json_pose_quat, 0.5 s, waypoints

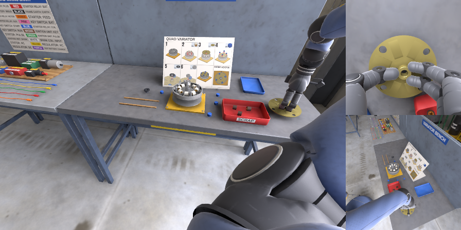R 191 -896 32, 1 -1 -100, -24 97 -1, 15, tips 0 -20 158, 15 18 161, -15 17 161. Base. Head -43 39. Camera 113 -67 483, 57 -53 -63, -68 -73 0
{"arm": {"position": [0.191, -0.896, 0.032], "rotation": [0.002, -0.122, 0.992, -0.003], "gripper": 0.015, "thumb": [0.000, -0.020, 0.158], "index": [0.015, 0.018, 0.161], "middle": [-0.015, 0.017, 0.161]}, "base": [0.000, 0.000, 0.000], "head": [-0.748, 0.678]}

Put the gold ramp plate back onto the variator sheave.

{"arm": {"position": [0.200, -0.891, 0.057], "gripper": 0.000, "thumb": [0.000, -0.003, 0.149], "index": [0.015, 0.001, 0.152], "middle": [-0.015, 0.001, 0.152]}}
